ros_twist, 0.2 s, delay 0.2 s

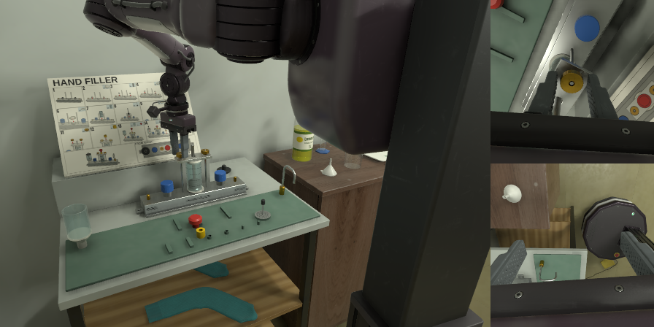R 420 -332 363, -1 0 -100, -96 -26 1, 110. L 550 283 175, 0 0 -100, 85 53 0, 34. Camera -404 382 531, 88 -28 -39, -31 -95 1

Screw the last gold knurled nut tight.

right_twist: {linear: {x: 0.000, y: 0.000, z: 0.000}, angular: {x: 0.00, y: 0.00, z: 0.00}}
right_gripper: {position: 0.110}
left_twist: {linear: {x: 0.000, y: 0.000, z: 0.002}, angular: {x: 0.01, y: -0.04, z: 2.09}}
left_gripper: {position: 0.034}
